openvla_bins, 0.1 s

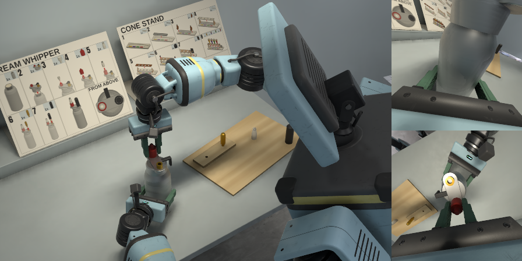R -124 57 1530, 0 77 63, -91 26 -31, 25. L -109 180 1609, 32 -41 85, 95 19 -26, 76. Base. Camera 1227, -2 -77 -64

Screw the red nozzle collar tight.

128 128 128 128 162 155 0 128 128 128 128 128 128 154 128 128 128
